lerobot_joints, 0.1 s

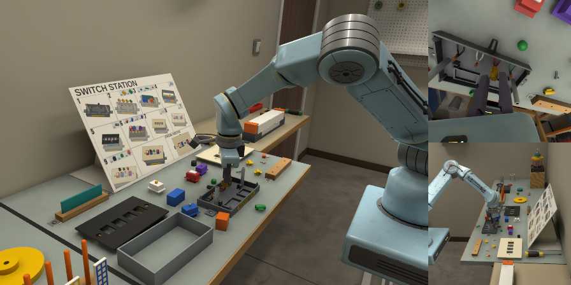R joints -63 53 -61 107 39 66 102, 511 204 52, 0 0 -100, 59 -81 0, 18. Torso joints 525. Camera 125 903 437, 49 -80 -34, -84 -54 5
{"j1.pos": -63.5, "j2.pos": 52.9, "j3.pos": -60.5, "j4.pos": 107.2, "j5.pos": 38.7, "j6.pos": 66.2, "j7.pos": 102.4, "grip.pos": 25, "t1.pos": 524.6}

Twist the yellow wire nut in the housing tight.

{"j1.pos": -59.6, "j2.pos": 48.5, "j3.pos": -53.0, "j4.pos": 106.1, "j5.pos": 33.4, "j6.pos": 60.9, "j7.pos": 82.3, "grip.pos": 25, "t1.pos": 524.6}
